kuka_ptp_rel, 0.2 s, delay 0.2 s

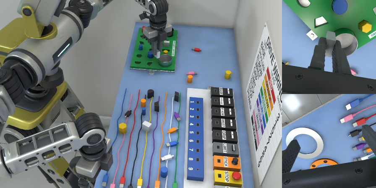R joints 103 72 -93 115 -83 96 -136, 380 -315 982, 0 0 -100, 0 100 0, 110. L joints 69 87 -66 126 92 -94 0, 319 355 937, -1 0 -100, 62 79 -1, 13. Torso joints 378. Base. Camera 680 -759 1800, -26 68 -69, 93 36 0

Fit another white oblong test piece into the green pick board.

R: PTP_REL {A1 0.02, A2 0.04, A3 0.01, A4 0.07, A5 0.01, A6 0.01, A7 0.03}
L: PTP_REL {A1 -1.33, A2 2.35, A3 -0.17, A4 -5.98, A5 0.17, A6 1.52, A7 9.80}
L: GRIP(0.0)
